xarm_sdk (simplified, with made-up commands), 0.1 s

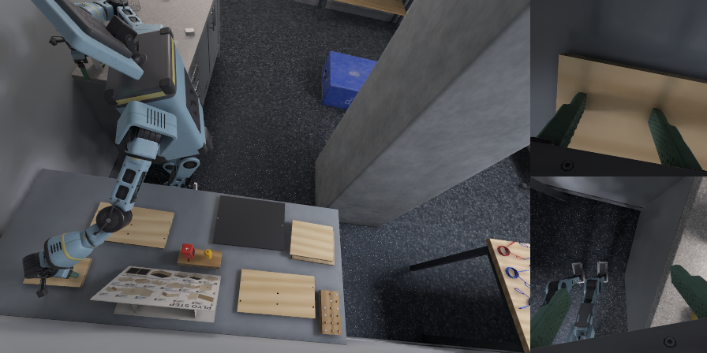R 348 -289 1088, 8 1 -100, 18 -98 0, 110. L 435 630 790, 0 1 -100, 96 -27 0, 70. Base. Camera -190 903 2058, -22 -45 -87, -97 18 15
right.set_servo_cartesian([348.1, -289.2, 1088.0, 180.0, -4.7, 10.4])
right.set_gripper_position(850)
left.set_servo_cartesian([435.0, 630.3, 790.0, -179.9, -0.9, 74.4])
left.set_gripper_position(538)
base.move(0.0, 0.0, 0.0)

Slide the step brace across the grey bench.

right.set_servo_cartesian([350.1, -287.9, 1088.8, 179.9, -4.7, 10.4])
left.set_servo_cartesian([457.7, 593.9, 776.0, -179.2, -0.5, 74.0])
left.set_gripper_position(541)
base.move(0.0, -0.1, 0.0)
